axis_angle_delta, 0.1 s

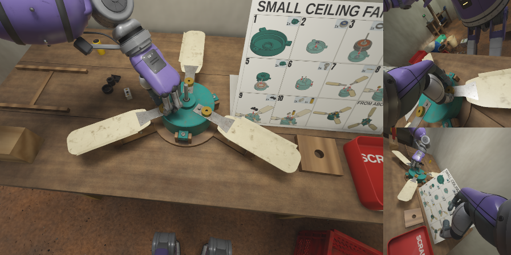R 364 -416 323, 0 -1 -100, 74 67 0, 16, tips 17 25 106, 17 69 108, 6 44 74, -10 40 66. L 418 102 95, 0 0 -100, 55 83 -1, 20, tips 14 -28 125, 24 -64 126, 6 -64 126, -10 -40 66. Base. Head 6 61. Camera 159 6 469, 48 5 -88, 10 -100 0

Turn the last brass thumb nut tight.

right position: 0.0 0.0 0.0; gripper: 1.6; thumb: 0.0 0.0 0.0; index: 0.0 0.0 0.0; middle: 0.0 0.0 0.0; ring: 0.0 0.0 0.0
left position: 0.0 0.0 -0.2; rotation: 0.00 0.00 -1.00 2.5; gripper: 0.4; thumb: 0.2 -1.9 -0.6; index: -0.2 0.7 -0.3; middle: 0.0 0.8 -0.4; ring: 0.0 0.0 -0.2
base: 0.0 0.0 0.0
head: 0.1 -0.1
